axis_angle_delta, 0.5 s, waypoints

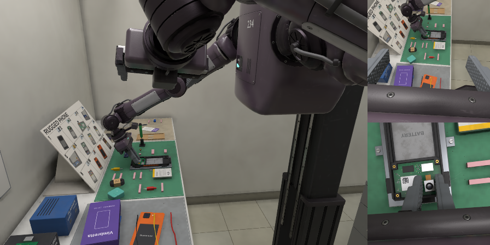R 487 -366 36, -48 1 -88, 1 100 0, 17. L 352 173 494, 15 -88 -45, -99 -11 -13, 110. Base. Camera 336 613 562, -6 -94 -34, -100 7 0

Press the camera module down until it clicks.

right position: 0.0 0.0 0.4; rotation: -0.34 -0.32 0.88 0.3; gripper: 0.8
left position: 0.0 0.0 0.0; rotation: -0.92 -0.02 0.38 0.1
base: 0.0 0.0 0.0
